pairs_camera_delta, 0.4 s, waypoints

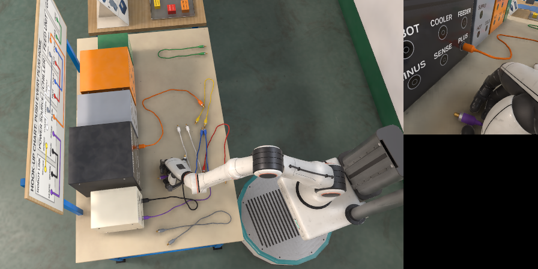R -193 215 1726, -47 46 76, -31 -88 35, 13, tips 24 42 155, 25 91 156, 9 61 105, -14 57 94, -30 56 84. Base. Camera 1683, 3 -38 -93

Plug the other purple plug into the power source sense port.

position x=-3 y=-1 z=-4 rotation rx=-1.5 ry=-5.4 rz=+0.5 grip=-6 thumb thumb_x=+0 thumb_y=+6 thumb_z=+0 index index_x=+0 index_y=-5 index_z=+0 middle middle_x=+0 middle_y=+0 middle_z=+0 ring ring_x=+0 ring_y=+0 ring_z=+0 little little_x=+1 little_y=+0 little_z=-1 | base forward=+0 left=+0 turn_left=+0.0
